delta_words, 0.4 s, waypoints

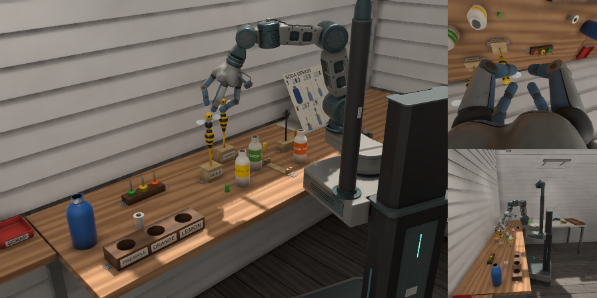R -46 528 1550, -42 91 4, -90 -42 5, 37, tips 0 -28 157, 28 0 158, 0 28 157, -28 0 157. Base. Camera 859, -1 41 91, 100 3 0

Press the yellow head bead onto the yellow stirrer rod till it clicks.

R right 17 up 14 near 44 tipaway 1 tipleft 16 close 1t500500500i500500500m500501500r500500500 B500500500
